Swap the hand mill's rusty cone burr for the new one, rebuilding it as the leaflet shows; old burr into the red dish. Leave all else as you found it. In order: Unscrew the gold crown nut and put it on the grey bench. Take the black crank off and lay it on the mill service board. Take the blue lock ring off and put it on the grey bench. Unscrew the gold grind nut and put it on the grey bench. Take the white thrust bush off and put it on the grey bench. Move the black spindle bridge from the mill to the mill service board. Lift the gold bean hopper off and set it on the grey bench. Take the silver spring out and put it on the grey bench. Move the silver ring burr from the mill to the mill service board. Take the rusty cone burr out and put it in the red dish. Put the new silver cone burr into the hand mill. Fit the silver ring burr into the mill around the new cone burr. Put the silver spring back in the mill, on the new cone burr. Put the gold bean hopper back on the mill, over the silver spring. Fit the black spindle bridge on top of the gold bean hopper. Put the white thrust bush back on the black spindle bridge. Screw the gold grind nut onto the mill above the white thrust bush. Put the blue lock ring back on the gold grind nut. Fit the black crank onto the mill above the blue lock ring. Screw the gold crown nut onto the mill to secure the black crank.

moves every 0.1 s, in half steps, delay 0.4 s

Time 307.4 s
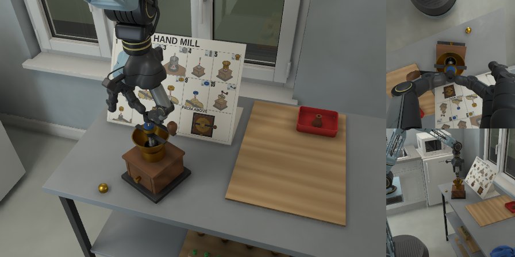C541 R469636419500600500424500564016t500479659i530594676m500518660r470607671e441503326

hold
hold
Rt500503498m500495498
R500502500t500500501m500499500
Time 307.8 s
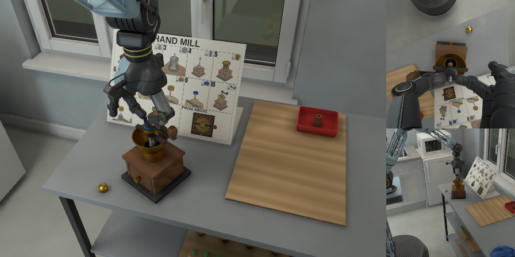C541 R469639419500600500424500564016t500479658i530594676m500518661r470607671e442504328

Rt500499500m500501500
hold
Rt500498499m500502500
Rt500498500m500502500
Rt500495500m500506500
Rt500500501m500502500
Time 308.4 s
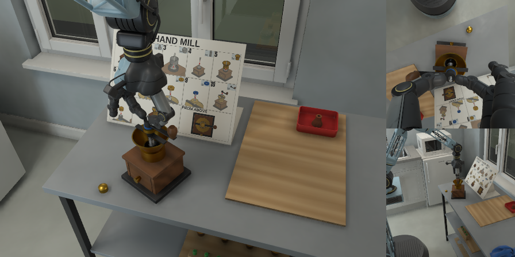C541 R469639419500600500424500564016t500479658i530594676m500518661r470607671e442504328

R500492500t500498500i500509496m500503500r500505497
R499480498t500498500i500517491r500511492
R488476495i500517491
R470486489i500516489r500507495
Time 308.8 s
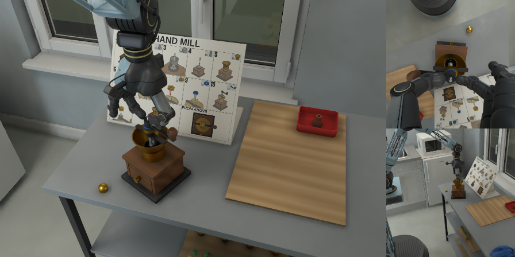C541 R469640419500600500424500564021t500477658i530594676m500521661r470607671e442504328

R446508482i500514490m500500499r500505495
R427532478i500511491r500506495
R417552473500502500500i500507494r500507494
R416564474i500504497r500506495
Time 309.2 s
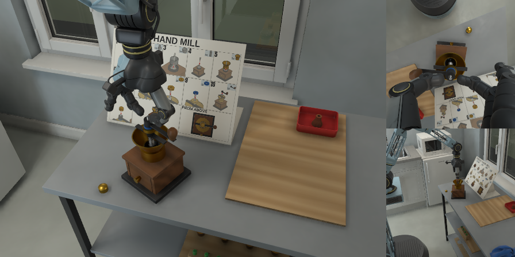C541 R468637419500600500424500565026t500475658i530609669m500524661r470615665e441503326

R421572475500502500500r500502498
R425580476500502500500
R434588477r500501499
R442594481498502501500r500503497
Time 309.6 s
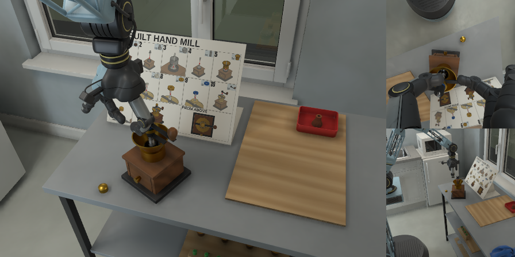C541 R455642415500600500424500565027t500474658i530622659m500524660r470623659e437501325

R459592485r500503497
R471584490500502500500
R484568493r500503497e490528545
R492550496503502500500
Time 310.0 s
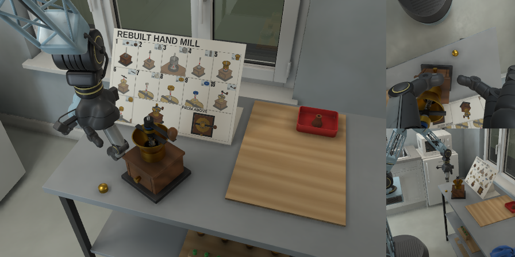C541 R440658410500600500425500566027t500474658i530625657m500524660r470622659e433504331

R498532501
R500522500
R500514500500500500500
R500510500
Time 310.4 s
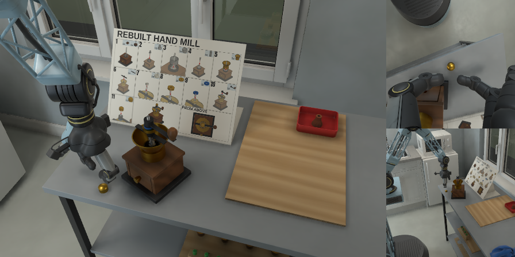C541 R434675408500600499426501567027t500474658i530625657m500524660r470622659e431510342

R500506500
hold
hold
hold
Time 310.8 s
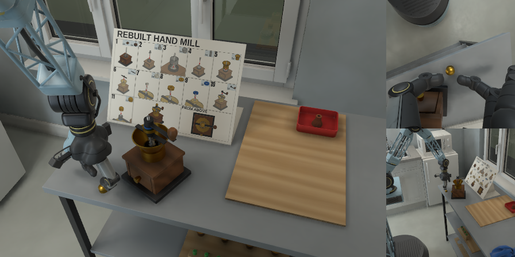C541 R433680408500600500426500568027t500474658i530625657m500524660r470622659e431513346

R503512500
R503526500
R503534500
R501532502t500502500m500499500r500503498
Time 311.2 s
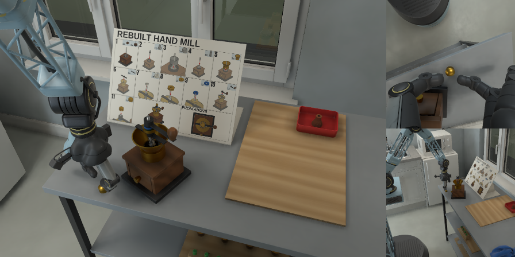C541 R433681408500600500426500568027t500474658i530625657m500524660r470622659e431513346

R500522500t500501500
R501514502t500503499i500498502m500496499r500501499
Rt500501500i500500499m500499500r500501499
hold
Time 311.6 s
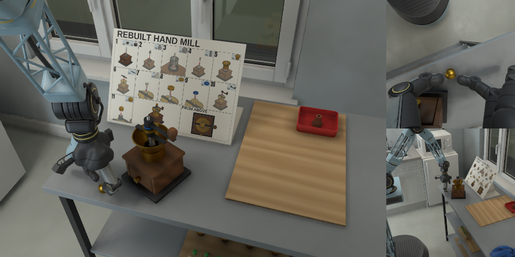C541 R434686408500600500426500568027t500474658i530625657m500524660r470622659e432516349

Rt500502499i500499501m500497499r500498502
Rt500501500i500503497m500499501r500501499
Rt500504500m500496501
Rt500504501m500496501r500501499
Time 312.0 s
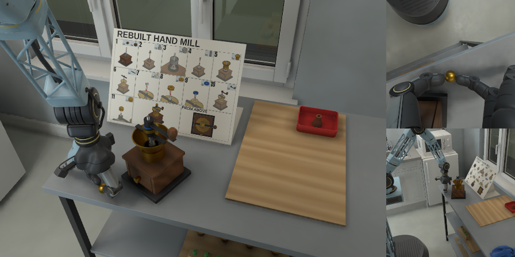C541 R434688408500600500426500568023t500476658i530623659m500522659r470624657e432518352

Rt500504500m500495500
Rt500500499m500499499
Rt500502498i500503498m500495497r500497502
Ri500500499r500494505
Rt500503498i500498502m500495498r500493506
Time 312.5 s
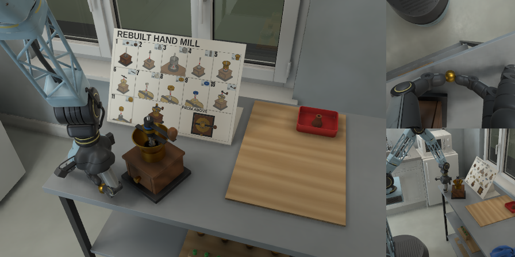C541 R434688408500600500426500568018t500478658i530621660m500519660r470625657e432518352

Ri500494505m500494498r500493505
Rt500504498i500492506r500492506
Ri500494504m500493497r500492506
Rt500505498i500498502m500492497r500492505
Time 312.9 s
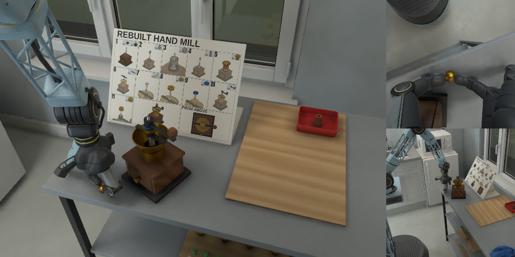C541 R434688408500600500426500568017t500478658i530621660m500518660r470621660e432518352

Rt500506497i500501499m500491496r500492505
Ri500501499r500492505
R500498500t500507497i500498501m500490496r500492505
Ri500494504r500492504
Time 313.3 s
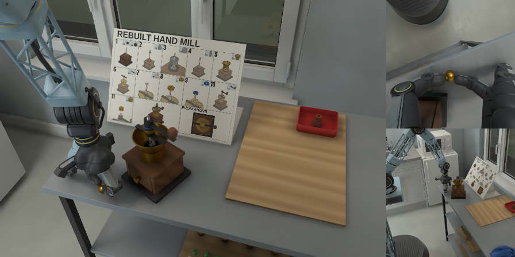C541 R434688408500600500426500568017t500478658i530610669m500518660r470612667e432518352

R500496500i500493504r500493503
R502494499
R502492499i500496502m500490495r500495503
R500492500i500496502r500496502
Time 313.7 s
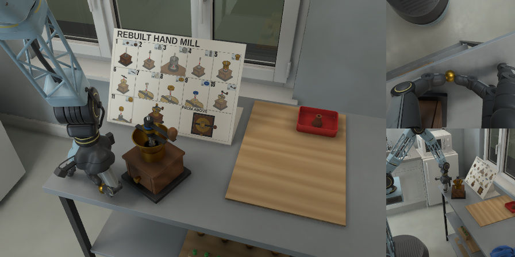C541 R434688408500600500426500568016t500478658i530610669m500518660r470603672e432518352

R500488500i500495502
R500482500500498500500
R500472500500488500500i500496502
R502460499500474500500i500496502
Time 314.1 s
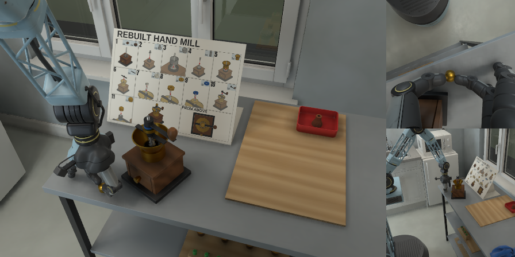C541 R434687408500600500426500568016t500479658i530603673m500518661r470597675e432517351

R503442500500456500500
R506422500500442500500
R510408502500430500500
R515400506498422501500
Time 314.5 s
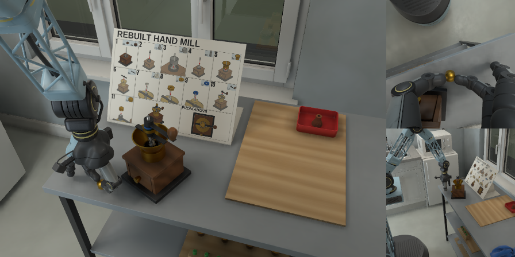C541 R434683408500600500423500564016t500479658i530598675m500518661r470594676e432515348

R522398508498420501500
R529400510500420500500
R536404512500420500500
R544408512499420498500
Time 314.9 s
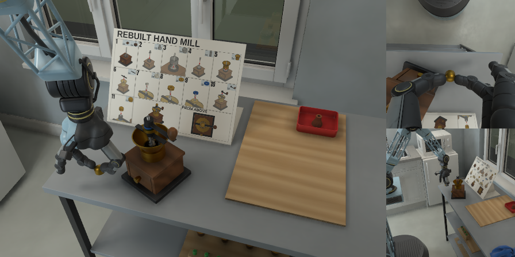C541 R435667408500600501404500526016t500479658i530595676m500518661r470594676e436508338

R555416516497422500500
R564424520498422501500e530494470
R573436525498422501500
R579448525500424500500
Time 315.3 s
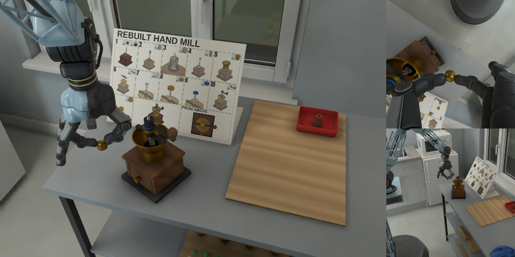C541 R441647410500600501404500471016t500479658i530595676m500518661r470594676e443502324

R579464525500430500500
R575476524500438500500
R558488519500452500500
R542496512502466499500
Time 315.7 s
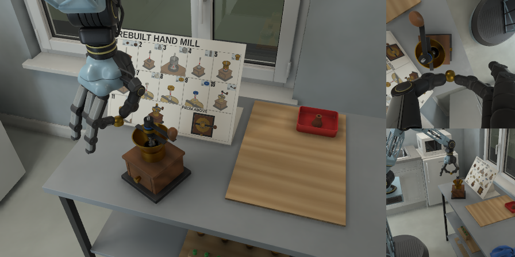C541 R454633414500600500434500425016t500479658i530595676m500518661r470594676e449500317

R524504506502482499500
R508512501
R498514501
R497510500
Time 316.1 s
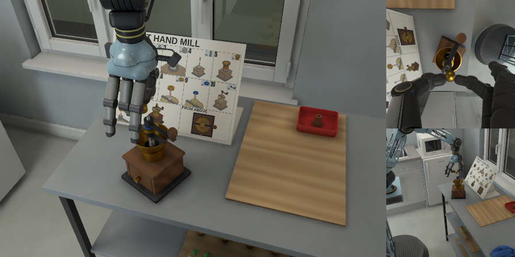C541 R468628418499600500468499405016t500479658i530595676m500518661r470594676e458504317

R500504500
hold
hold
hold
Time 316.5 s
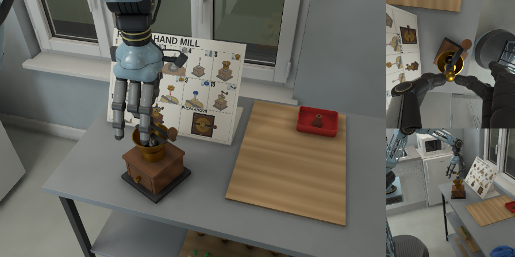C541 R470630419500600500473500404016t500479658i530595676m500518661r470594676e461505318

R498504501
R498510501
R498516501
R500516500
R500516500
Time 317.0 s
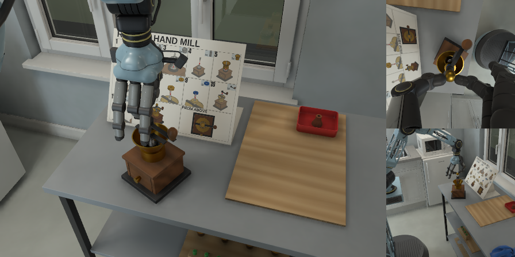C541 R470631419500600500473500404016t500479658i530595676m500518661r470594676e461505318

R502514499
hold
hold
R500500500500540500500
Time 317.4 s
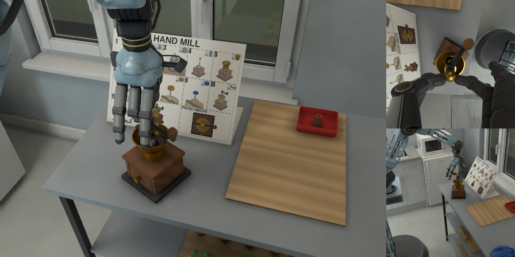C541 R469634419500600500473500404016t500479658i530595676m500518661r470594676e462506319

R500500500500578500500
R498500501500602500500
R498500501500602500500
R498500501500600500500
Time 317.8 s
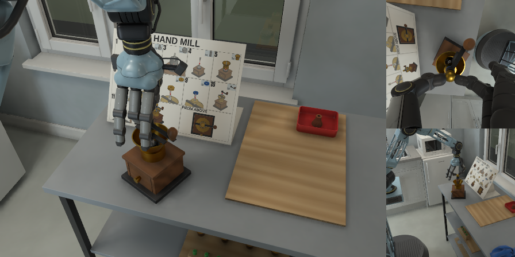C541 R469635419500600500472500404016t500478658i530595676m500518660r470594676e462507320

R498500501500598500500
R498500501500596500500
R498500501500596500500
R498500501500596500500
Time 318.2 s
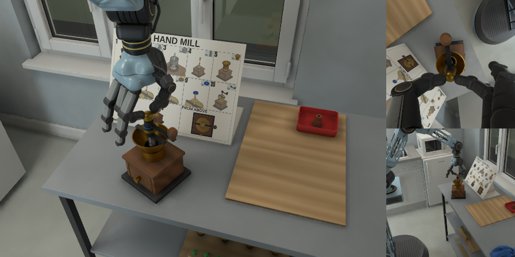C541 R469635419500600500418500443016t500479658i530595676m500518660r470594676e456505322

R498500501500598500500
R498500501500596500500
R500500503500596500500
R500500503501596502500
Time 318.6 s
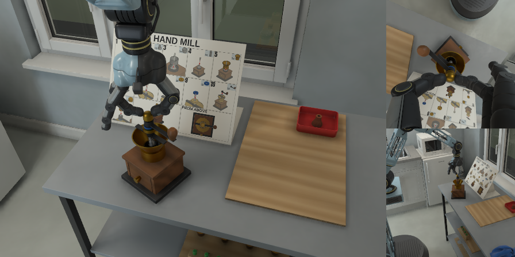C541 R469635419500600500400500508016t500478658i530595676m500518660r470594676e449504324

R501500502501596502500
R501500502500596500500
R501500502500596500500
R501500502500596500500
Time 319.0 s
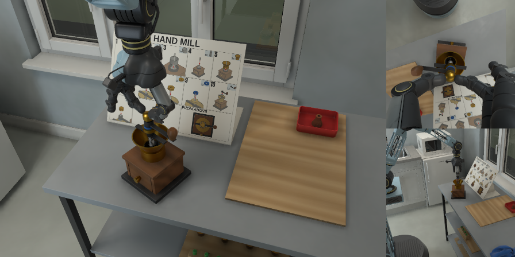C541 R469635419500600500427500568016t500478658i530595676m500518660r470594676e444503326

R500500500500596500500
R500500500500596500500
R500500500500596500500
R500500500500598500500
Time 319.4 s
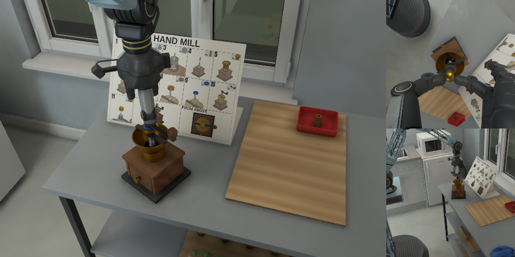C541 R469635420500600500486500599016t500478658i530595676m500518660r470594676e438503328

R500500500500598500500
R500500500500596500500
R500500500500596500500
R500500500500596500500
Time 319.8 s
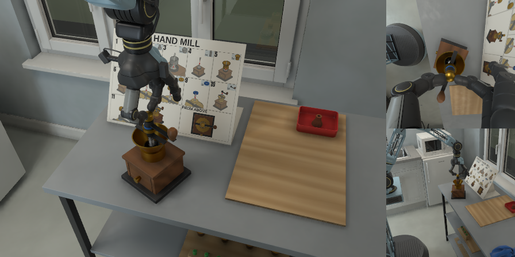C541 R469635420500600500551500586016t500478658i530595676m500518660r470594676e433503330

R500500500500596500500
R500500500500592500500t500506496m500493497
R500500500500556500500t500502499m500497499
R500500500500510500500t500499500m500500501
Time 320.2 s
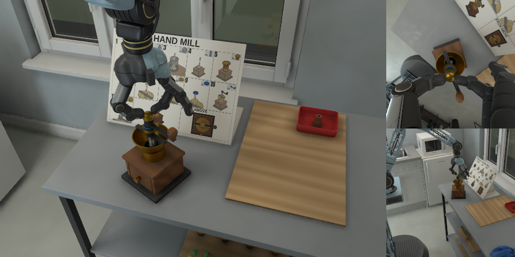C541 R470635420500600500594500535016t500478658i530595676m500518660r470594676e428503332

R500500500500458500500m500501500
R498502501500422500500t500498500
R498502501500404500500t500498500m500502499
R498500501500400500500t500497500m500503499
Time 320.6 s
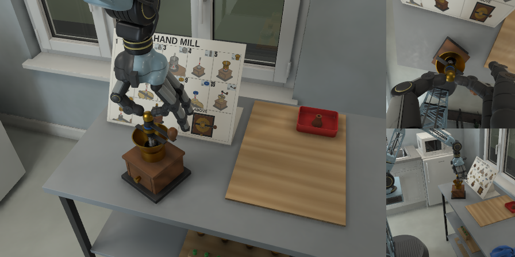C541 R470635419500600500599500486016t500478658i530595676m500518661r470594676e424503333

R500498500500402500500
R500498500500402500500t500499500i500513493m500502500r500514493
R500500500500402500500i500517491r500517491
R500500500500402500500t500501500i500520487r500517490
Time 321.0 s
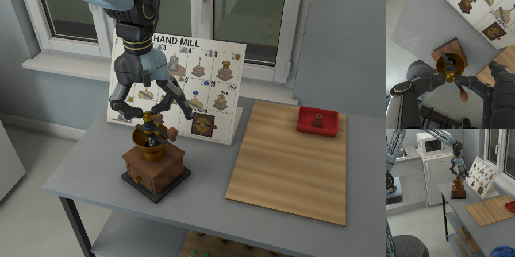C541 R469635420500600500593500537020t500477658i530595676m500520660r470594676e427503332

R500500500500402500500i500516489r500516489
R499500498500404500500i500513490r500514490
R499500498500404500500i500509493r500510492
R499500498500402500500r500505496
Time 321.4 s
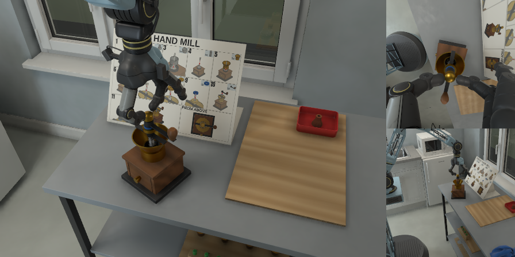C541 R469635420500600500548500588023t500475658i530608670m500522660r470608670e433503330

R500500500500402500500r500503498
R500500500500402500500i500501499
R502500499500404500500r500501499
R500498497500404500500
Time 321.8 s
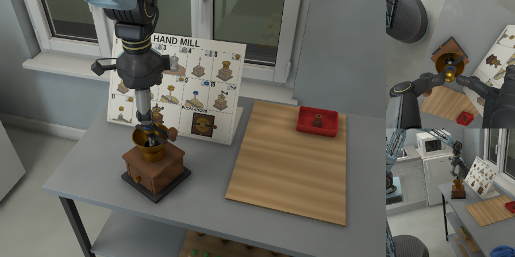C541 R469635420500600500482500598022t500476658i530623659m500522660r470622659e438503328

R500500497500402500500r500501499
R500500500500402500500
R500500500500402500500
R500500500500404500500
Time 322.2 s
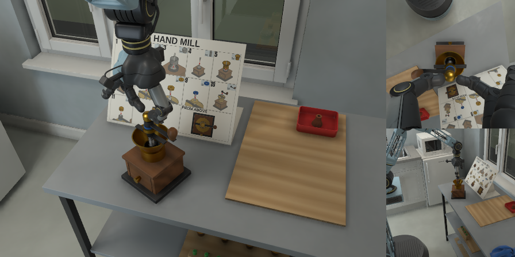C541 R469635420500600500424500565022t500476658i530624657m500522660r470624658e443503326

R500500497500404500500
R502500499500404500500
R502500499500402500500
R502500499500402500500t500501500m500499500
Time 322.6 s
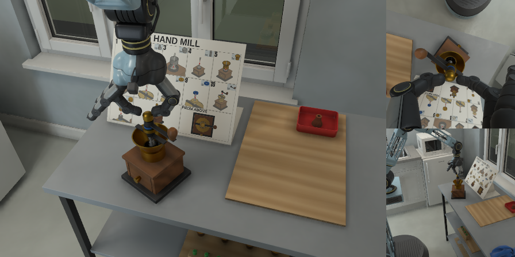C541 R469635419500600500400500501022t500476658i530624657m500522660r470623659e449504324

R502500499500402500500t500504500m500496500
R503500500500404500500t500505500m500495500
R501500502500424500500t500500499m500495500
R500500500500460500500t500500499m500499500
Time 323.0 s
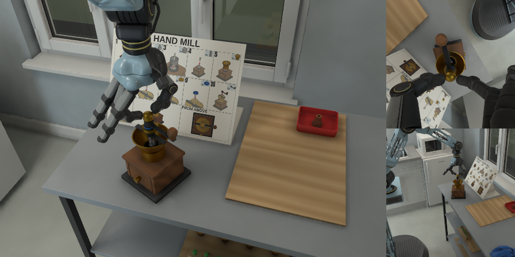C541 R469635419500600500422500438022t500476658i530624657m500522660r470623659e455505322

Rt500502498i500498501m500496497r500500499
Rt500505498i500493506m500493496r500497503
Rt500506497i500493506m500490495r500493506
R500500500500506500500i500492506r500492506
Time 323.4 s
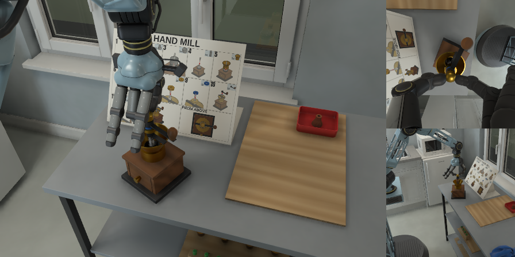C541 R469635419500600500470500405018t500478658i530624657m500519661r470623659e462507320

R500500500500540500500t500506497i500492506r500491506
R497500500500576500500i500492506r500493505
R497500500500598500500i500492505r500492505
R497500500500600500500i500492505r500492505
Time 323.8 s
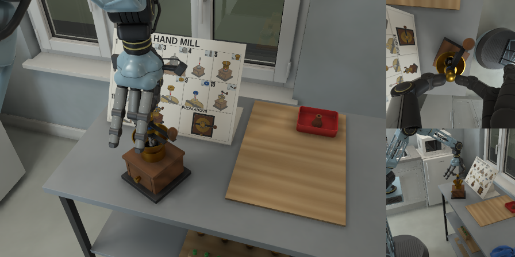C541 R469635419500600500471500404017t500478658i530618662m500519660r470618663e462507320

R498500501500602500500i500492505
R498500501501600502500i500492505m500489494r500494503
R498500501501600502500i500493504r500495502
R498500501500596500500
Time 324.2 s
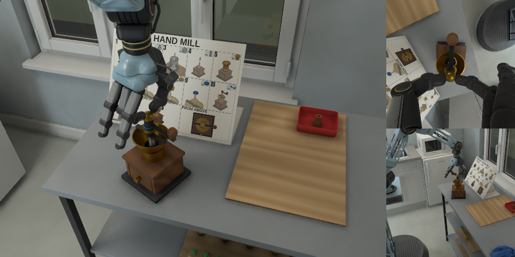C541 R469635419500600500427500432017t500478658i530608669m500519660r470608670e458505321

R498500501498596501500r500495502
R498500501500596500500
R498500501500596500500i500498501r500496502
R498500501500596500500
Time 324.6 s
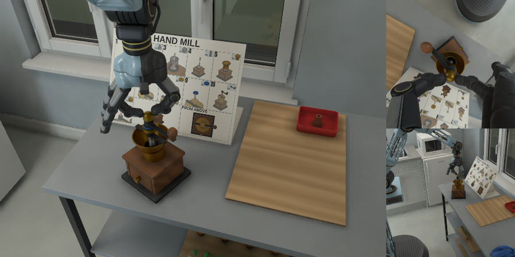C541 R469635419500600500400500495017t500478658i530600675m500519660r470600674e451504323

R500500503500596500500
R500500503500596500500
R500500503500596500500
R501500502501596502500
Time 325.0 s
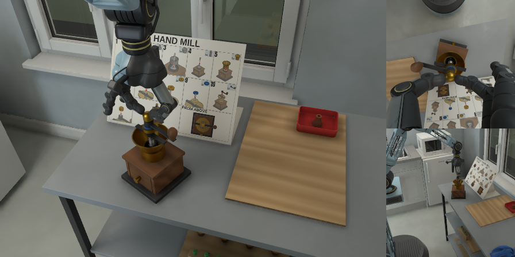C541 R469635419500600500418500558017t500478658i530598675m500518660r470596676e445503325

R501500502500594500500
R501500502500596500500
R501500502500596500500
R500500500502596499500
